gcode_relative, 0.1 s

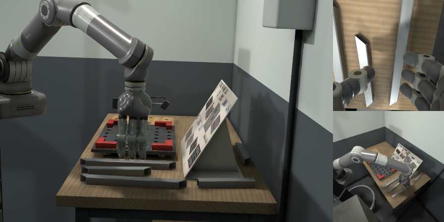R 169 -685 94, 0 1 -100, -63 -78 -1, 44, tips 0 -35 176, 30 32 178, 0 32 178, -30 32 178. Base. Camera -561 -1752 483, 61 77 -21, 79 -62 4

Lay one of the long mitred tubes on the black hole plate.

G91 G1 X-2.2 Y-4.7 Z-8.6 A0.0 B0.0 C0.0 S44.1
